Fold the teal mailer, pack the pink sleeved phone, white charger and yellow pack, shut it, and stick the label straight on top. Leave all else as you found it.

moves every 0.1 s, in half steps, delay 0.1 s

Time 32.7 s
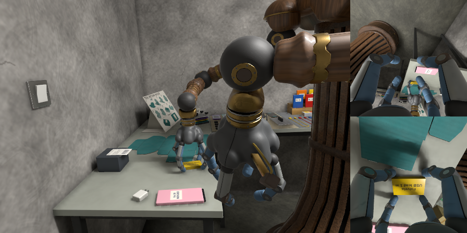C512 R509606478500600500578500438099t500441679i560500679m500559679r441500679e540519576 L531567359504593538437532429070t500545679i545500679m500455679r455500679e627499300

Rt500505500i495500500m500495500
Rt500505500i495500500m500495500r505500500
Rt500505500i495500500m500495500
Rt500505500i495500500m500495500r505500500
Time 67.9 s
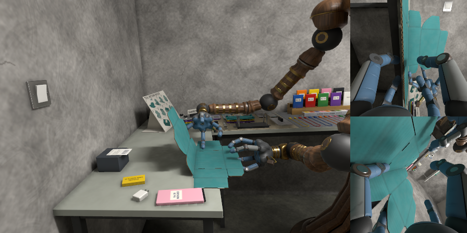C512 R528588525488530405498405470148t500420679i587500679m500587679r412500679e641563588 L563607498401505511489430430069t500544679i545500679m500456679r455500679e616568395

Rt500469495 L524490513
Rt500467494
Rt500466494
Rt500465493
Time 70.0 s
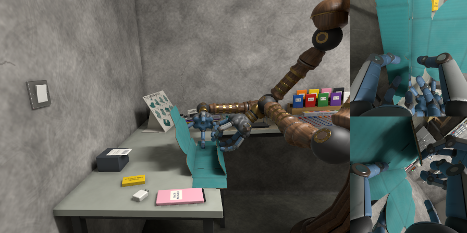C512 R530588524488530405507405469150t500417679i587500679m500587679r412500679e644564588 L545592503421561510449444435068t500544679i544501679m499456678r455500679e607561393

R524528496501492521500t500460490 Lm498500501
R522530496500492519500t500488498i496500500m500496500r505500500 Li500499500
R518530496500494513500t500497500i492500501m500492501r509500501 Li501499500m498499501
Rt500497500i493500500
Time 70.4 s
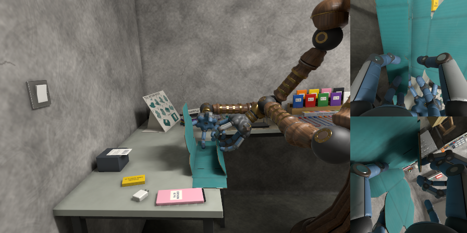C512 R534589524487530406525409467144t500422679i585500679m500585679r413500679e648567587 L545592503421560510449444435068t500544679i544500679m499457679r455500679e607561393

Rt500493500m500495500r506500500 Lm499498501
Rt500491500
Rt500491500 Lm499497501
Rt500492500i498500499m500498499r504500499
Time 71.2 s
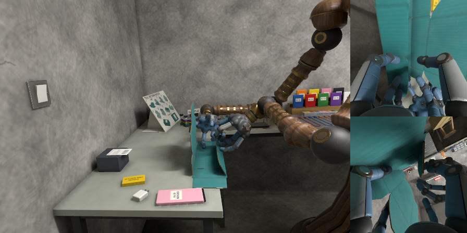C512 R535591524488531406527409467126t500429679i575500679m500574679r423500679e648567587 L545592503421560510449443435069t500544679i545500679m500456678r455500679e607561393

R506506492r502500500 L511500494501500504500
R507506489496502495500t500495500m500501500 L525496487501502510500m499497501
R508506487 L529496486
R506506487494502496500r501500500 L525496487501500504500t500501500i501500500m500497501r499500500
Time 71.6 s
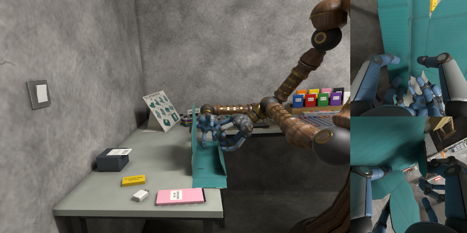C512 R535591524487531406526409467126t500429678i575501679m500574679r424500679e649568587 L548591502419557511450442436071t500544679i545500679m499454679r455500679e609562390

R505506490495502498500 L524482466501500496500m501500500
R504508492497502497500 L523464432498500488500m501501500
R504510492 L511464407501500478500
R503510490499500496500 L499474394504502471500e531478402
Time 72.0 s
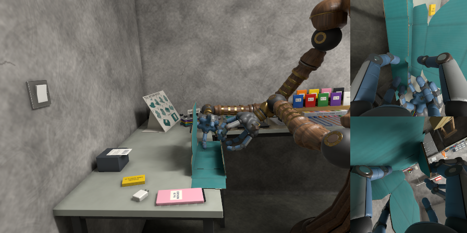C512 R535591523486531406526410466126t500429678i577501678m500574679r424500679e649568586 L553587494421560512448444436073t500545679i545500679m499453679r455500679e610561383

L485490391509504467500
R504510492 L475502394514504467500
R504510492497502497500 L473508393514504467500
R503512490499500496500 L471510387515504465500e551460405
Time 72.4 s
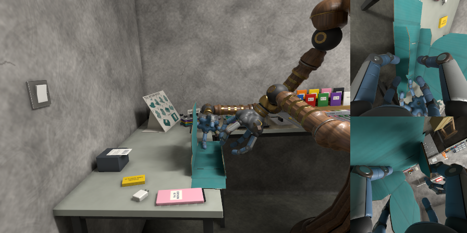C512 R535591523487533406525410465124t500430678i577502678m500574679r424500679e649568586 L551585472436575518436461434072t500545679i545500679m500454679r455500679e619555360

L467512384516506462500e548456415
R504512492497500497500 L465514385516506460500e537450425
R504512492497500497500 L466516404516506462500
R503512490499500496500 L468518435513508466500
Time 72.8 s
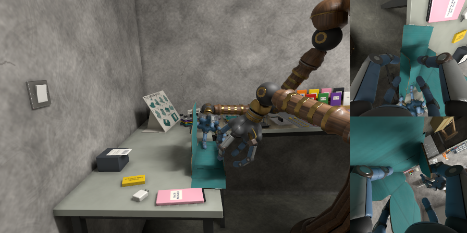C512 R535592522486535407525411463123t500432678i577502678m500574679r424500679e649568587 L545588448460586530426488434072t500545679i545500679m500454679r455500679e629545341

L471520461510510469500
L473522478508510469500
R504510494 L479530488507510472500
L485538495503508478500
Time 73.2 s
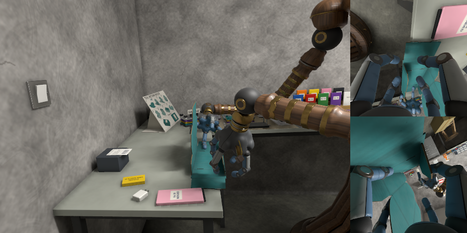C512 R535592522487536408524411461122t500433678i577502678m500574679r424500679e649568587 L539593438484590540422513439072t500545679i545500679m500454679r455500679e625538338

L490534497499506485500
L497516499
L502502499500500500500
hold
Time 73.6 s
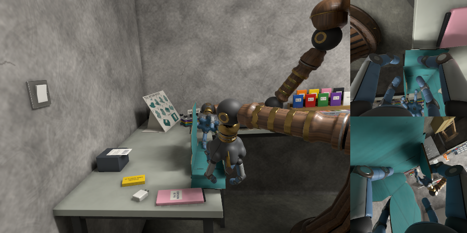C512 R535592522487536408524411461122t500433678i577502678m500574679r424500679e649568587 L537599437497591541421523443072t500545679i545500679m500454679r455500679e619538342

hold
hold
L501500502
hold
L501500502
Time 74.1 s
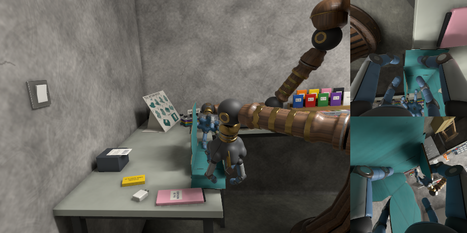C512 R535592522487536408525411461122t500433678i577502678m500574679r424500679e649568587 L537599437497591542421523443072t500545679i545500679m500454679r455500679e620538342

hold
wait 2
R504510494495498498500
R504510494495496498500
R504510494495494498500
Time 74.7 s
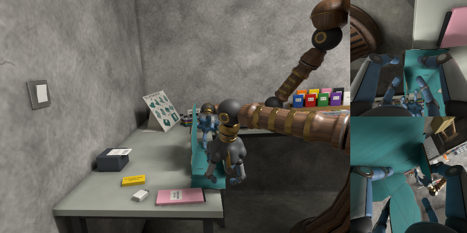C512 R535592522487536408525411462122t500433678i577502678m500574679r423500679e648567587 L537599437497591542421523443072t500545679i545500679m500454679r455500679e620538342

hold
R504510494495494498500
R504510494495494498500t500490501i498498500
R504508494t500487501i501498500m500504500r498500500
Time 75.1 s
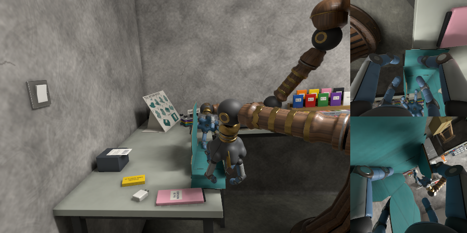C512 R535592522490536407526411462121t500433678i577502679m500574679r423500679e647566587 L537599437497591542421523443072t500545679i545500679m500454679r455500679e620538342

R504506494t500482501i507498500m500510500r492500500
R504504494t500478501i510498500m500513500r489500500
R504502494i509498500m500510500r490500500
R504504494t500475500i505498500r493500500
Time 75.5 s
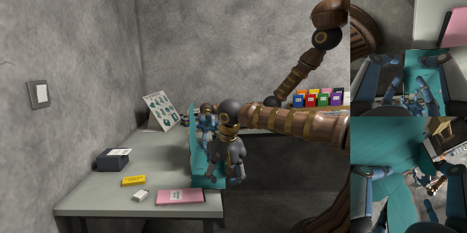C512 R535591522490536407526411463135t500430679i587501679m500585679r414500679e647566587 L537599437497591542421523443072t500545679i545500679m500454679r455500679e620538342

R502504495t500472498i502498500r496501500
Rt500470497
Rt500469496
Rt500467496i498500501r500501500
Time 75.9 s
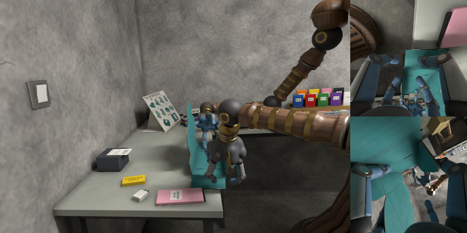C512 R536590522491536407526411463144t500425679i592499678m500588679r409500679e647566587 L537599437497591542421523443072t500545679i545500679m500454679r455500679e620538342

Rt500465495i497501501r501501500
Rt500463494i496501501
Rt500463494i495502501r502500501 L501500502
R499516498497502497500t500462493 L499500522
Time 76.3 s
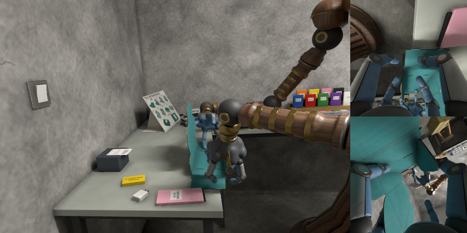C512 R536590522491536407526411463146t500422679i592499679m500588679r409500679e646566588 L537599437497591542421523443072t500545679i545500679m500454679r455500679e620538342

R497516497496506495500t500461492i494502500r502500500 L498500547500504500500
R495516498496508495500t500461491 L482500551
R495518498496510495500t500460491i495502500r502501500e511510496 L458498536
R497518499496508495500t500459491 L450498533499498504500
